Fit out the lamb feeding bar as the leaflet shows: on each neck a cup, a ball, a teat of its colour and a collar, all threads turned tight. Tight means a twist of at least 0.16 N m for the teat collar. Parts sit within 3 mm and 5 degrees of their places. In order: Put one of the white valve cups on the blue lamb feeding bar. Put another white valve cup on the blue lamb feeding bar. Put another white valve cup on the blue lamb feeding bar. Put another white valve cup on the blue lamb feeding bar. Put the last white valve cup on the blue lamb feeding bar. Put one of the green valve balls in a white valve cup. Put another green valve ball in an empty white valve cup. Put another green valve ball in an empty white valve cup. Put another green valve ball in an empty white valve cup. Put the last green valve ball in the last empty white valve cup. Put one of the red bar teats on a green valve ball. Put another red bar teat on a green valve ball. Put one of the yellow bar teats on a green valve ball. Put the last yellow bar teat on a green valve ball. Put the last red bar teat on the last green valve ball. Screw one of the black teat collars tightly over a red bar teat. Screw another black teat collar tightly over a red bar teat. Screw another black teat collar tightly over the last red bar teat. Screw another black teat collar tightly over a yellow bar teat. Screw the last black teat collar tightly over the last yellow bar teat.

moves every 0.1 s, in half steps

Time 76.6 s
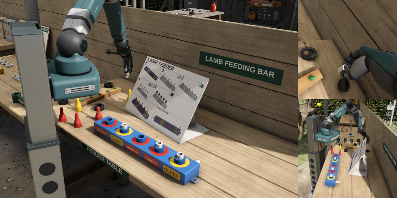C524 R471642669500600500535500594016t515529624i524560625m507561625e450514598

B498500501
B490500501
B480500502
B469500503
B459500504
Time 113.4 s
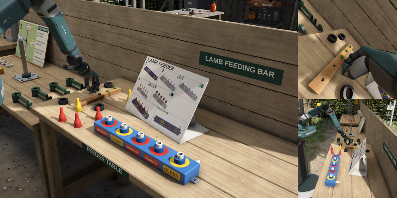C524 R428650620500600500559500580008t515532624i524556626m506556626e386523559

R550460413500518500500
R555468407500520500500
R558476402498522500500
R558480402498522500500
R558484402498522500500
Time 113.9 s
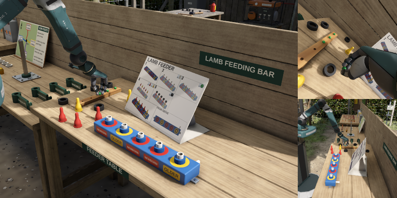C524 R442643595500600500574500568008t515532624i524556626m506556626e392514545

R558484402500522500500
R560486400500524500500
R560486398500524500500
R558488398498524500500
R560488400498524500500
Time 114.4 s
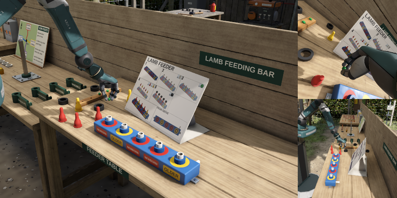C524 R457639570500600500587500550008t515532624i524556626m506556626e397509532

R560488400498524500500
R560488398500524500500
R558486398500524498500
R558488400500522498500
R558488400498522500500
